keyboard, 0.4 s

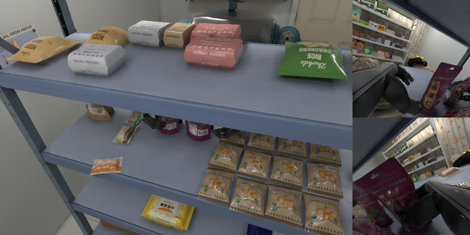R -99 629 800, 86 34 -37, -40 0 -92, 22, tips 15 25 125, 21 62 125, 4 62 125. L 122 600 715, -82 47 32, 36 0 93, 58, tips 15 -11 124, 21 -84 125, 4 -84 126. Base. Camera 1814, -5 61 79, 100 8 0

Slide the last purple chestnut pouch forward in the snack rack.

R> z33 thumb 0 -13 0 index 0 19 0 middle 0 20 0 L> d53 r26 s1 z12 thumb 0 2 0 index 0 -2 0 middle 0 -2 0
